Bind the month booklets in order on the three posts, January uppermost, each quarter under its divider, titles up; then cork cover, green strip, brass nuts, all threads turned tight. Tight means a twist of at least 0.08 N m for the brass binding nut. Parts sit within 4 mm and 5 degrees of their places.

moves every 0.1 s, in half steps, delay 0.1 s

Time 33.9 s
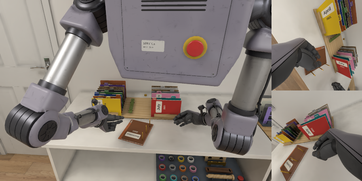C527 R552654447412547503511515598004t515537625i521557625m505557625r488557622l470558610e569596351 L479639441589523540543428446009t515465624i522441625m505441625r489460565l473462558e437571337

L534460578522522517500r500500501
L536466579522522517500
L536470582522522517500
L539472585522522517500
L539478585522524517500
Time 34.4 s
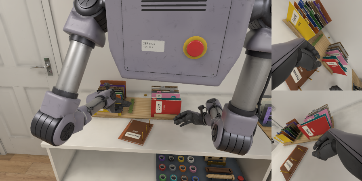C527 R552654447412547503511515598004t515537625i521557625m505557625r488557622l470558610e569596351 L489630463591531526539448424009t515465624i522441625m505441625r489460566l473462559e442584352

L539482585522524517500
L538484586520524516500
L539490585519526515500
L539494585520526513500
L539498585522526515500
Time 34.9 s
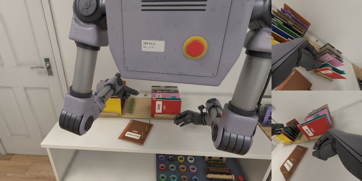C527 R552654447412547503511515598004t515537625i521557625m505557625r488557622l470558610e569596351 L499627484591540512526468409009t515465624i522441625m505441625r489460566l473462559e448592371

L539506582520526516500
L539512579520526516500
L537520575520526513500
L534530569520526513500
L528536555519524512500
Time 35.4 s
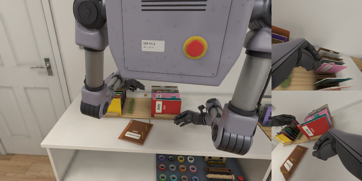C527 R552654447412547503511515598004t515537625i521557625m505557625r488557622l470558610e569596351 L509631505586551499505489401009t515465624i522441625m505441625r489460566l473462559e458595397

L524538539515520511500
L519536520509514508500
L517528511506508505500
L509516502
hold
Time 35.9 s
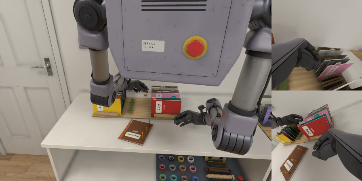C527 R552654447412547503511515598004t515537625i521557625m505557625r488557622l470558610e569596351 L515640512582557492491499400009t515465624i522441625m505441625r489460566l473462559e464593413

hold
L500500500
L503500500
L508502500
L514504497503500500500
L518506495
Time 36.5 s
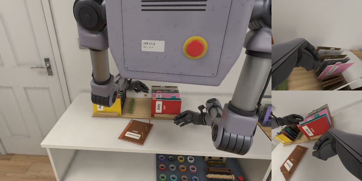C527 R552654447412547503511515598004t515537625i521557625m505557625r488557622l470558610e569596351 L516640512582557492491499400009t515465624i522441625m505441625r489460566l473462559e465593413

L520506496
L525506499
L530506497501498501500
L528506496
L522506496501500499500
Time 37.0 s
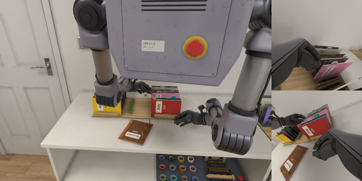C527 R552654447412547503511515598004t515537625i521557625m505557625r488557622l470558610e569596351 L522642512582558494492501400009t515465624i522441625m505441625r489460566l473462559e470593413

L511502500
hold
L503500500
hold
Lt500498500i500501500m500500501
Lt500495500i500505500m500504501
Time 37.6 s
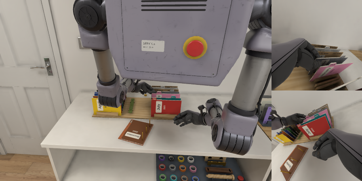C527 R552654447412547503511515598004t515537625i521557625m505557625r488557622l470558610e569596351 L525643511582557494492501400008t515465624i522441625m505442625r489460566l473462559e472593412

hold
Lt500495500i500505500m500505500
Lt500495500i500505500m500502500
Lt502487495i500506497m500507496r500500499l500500499
Lt503475488i499512494m500512492r500500497l500500497
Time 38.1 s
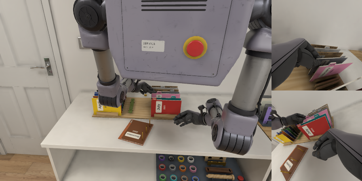C527 R552654447412547503511515598004t515537625i521557625m505557625r488557622l470558610e569596351 L525643511582557494492502400000t515461625i521446626m505446626r489460566l473462559e472593412

L499492499t505465480i499517491m500517489
L500480500t505467481r500500497
L500460500r500500497l500500498
L500438500m500517491l500500498
L500416500t506468483r500500497l500500498
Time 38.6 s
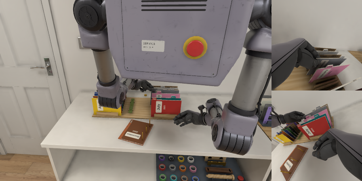C527 R552654447412547503511515598004t515537625i521557625m505557625r488557622l470558610e569596351 L525636511582557494492502400000t514458623i521446625m505447625r489460562l473462556e472594411

L500404500r500499497l500499498
L500398500
L500396500499500499500r500499497l500499498
L497408494494496495500
L492420488490490491500
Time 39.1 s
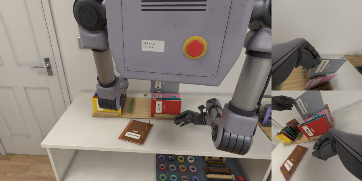C527 R552654447412547503511515598004t515537625i521557625m505557625r488557622l470558610e569596351 L525610511582557494493501400000t515458623i521446625m505447625r488458557l473461553e472594408

L483448477484486485500i499518492r500499499l500499499
L477470466479482481500
L470486456478480480500
L468494452478480480500
L465500446476480478500
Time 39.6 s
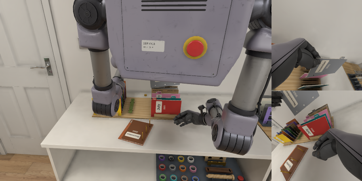C527 R552654447412547503511515598004t515537625i521557625m505557625r488557622l470558610e569596351 L518599501591542501509482402000t515458623i521446625m505447625r488457556l472460552e466596397

L462504444476480478500
L462510441476482478500
L462512441476482478500
L462516441477482481500
L461520439475482480500
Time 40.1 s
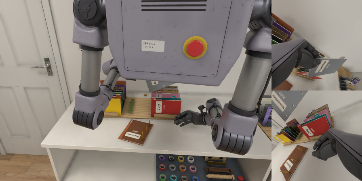C527 R552654447412547503511515598004t515537625i521557625m505557625r488557622l470558610e569596351 L508601485596525511521458412000t515458623i521446625m505447625r488457556l472460552e453594378

L461522439475482480500
L461526437474482481500
L462528438475482483500
L462530438475482483500
L462532438474482481500
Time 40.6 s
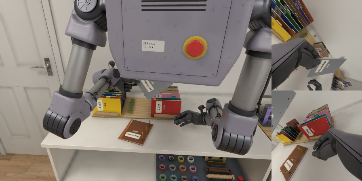C527 R552654447412547503511515598004t515537625i521557625m505557625r488557622l470558610e569596351 L499606471597513522525437427000t515458623i521446625m505447625r488457556l472460552e441587362

L462536438474482481500
L464538442474484481500
L465540443472484483500
L465544443474484484500
L467550445474484484500
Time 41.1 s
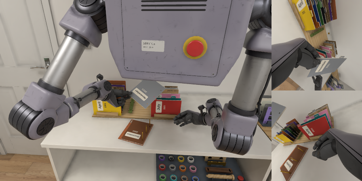C527 R552654447412547503511515598004t515537625i521557625m505557625r488557622l470558610e569596351 L487618453593504537522415452000t515458623i521446625m505447625r488457556l472460552e427572346

L469554447472482486500
L470556450472482486500
L473564453472484486500
L476570459472484486500
L482570467475484488500
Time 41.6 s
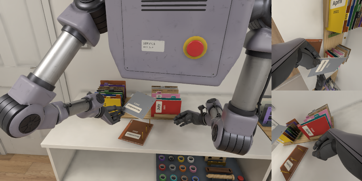C527 R552654447412547503511515598004t515537625i521557625m505557625r488557622l470558610e569596351 L480632441587502550516404477000t515459624i521446625m505448625r488457556l472460552e424567341

L486570477480486490500
L492558488487492493500
L497546494493498496500
L499530499
L499520499
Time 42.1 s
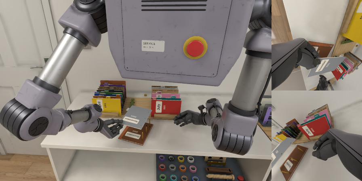C527 R552654447412547503511515598004t515537625i521557625m505557625r488557622l470558610e569596351 L477649437582503557510401491000t515459624i521446625m505448625r488457556l472460552e428571343

Lt505468483i498519491m500515492l500499499
L500502500
hold
hold
L504506498500500503500
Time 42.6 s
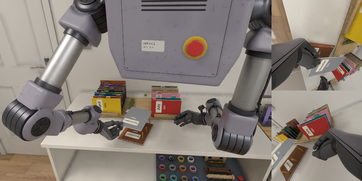C527 R552654447412547503511515598004t515537625i521557625m505557625r488557622l470558610e569596351 L477650437582503557510401491000t515459624i521446625m505448625r488457556l472460551e428571343

L507512498
L510516498499500501500
L507516498499500504500
L504518498
L504518498
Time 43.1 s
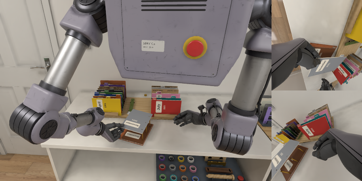C527 R552654447412547503511515598004t515537625i521557625m505557625r488557622l470558610e569596351 L479654436582506557513401492000t515459624i521446625m505448625r488457556l472460551e433573343

L501516501
L500516500
L500518500
L500520500
L500518500500500503500
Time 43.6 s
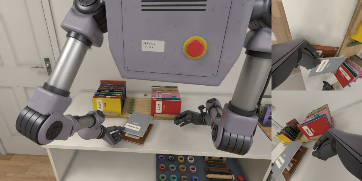C527 R552654447412547503511515598004t515537625i521557625m505557625r488557622l470558610e569596351 L479658436582506557513401491000t515459624i521446625m505448625r488457556l472460551e435576344

L500516500502502507500
L500510500
hold
L500500500
hold
L500500500501500501500t503475488i499515493m500511493
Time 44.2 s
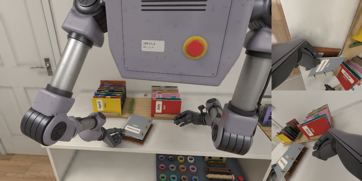C527 R552654447412547503511515598004t515537625i521557625m505557625r488557622l470558610e569596351 L479662436582508556516402491000t515459624i521446625m505448625r488457556l472460551e437577345

L501500499503498508500t501491497i500505498m500504498
L504500498506498514500t500501500i500499500m500499500
L507502498508500518500
L504502498508500518500i500499500m500499500
L506502497508500518500t500500499m500499500
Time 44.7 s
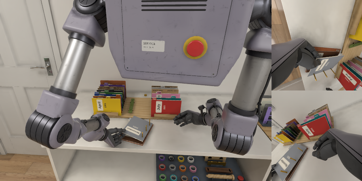C527 R552654447412547503511515598004t515537625i521557625m505557625r488557622l470558610e569596351 L480662436581514557525404487001t515461624i521445625m505446625r488457556l472460551e442578342

L504502496509498517500t500502500i500497500m500497500
L493502490506498511500t500503500i500497500m500496500
L478500483i500497499m500497500
L466496477t500501500i500499500m500499500
L462490476500502500500
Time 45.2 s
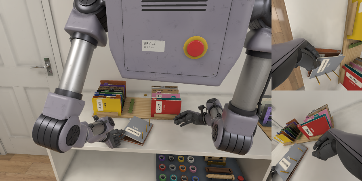C527 R552654447412547503511515598004t515537625i521557625m505557625r488557622l470558610e569596351 L478663434579520558536409482007t515464624i521441625m505442625r488457556l472460551e447577338

L468472484503508506500t500499500i500501500
L472452498508514512500t500501500m500499500r500502504l500502504
L471442517511520518500r500503506l501503505
L466440531514524521500r500503507l501502506
L461444543514524521500r500501506l500501505
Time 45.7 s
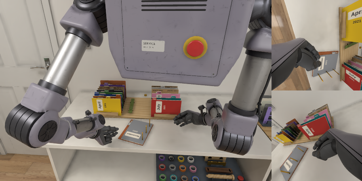C527 R552654447412547503511515598004t515537625i521557625m505557625r488557622l470558610e569596351 L468652432583526549543414472008t515464624i521442625m505442625r489460560l473462555e430567337

L458450551514524521500i500499500
L457454558514526521500l500500502
L457456561514526521500r500499501l500500501
L456460566514524521500
L456464568514524521500
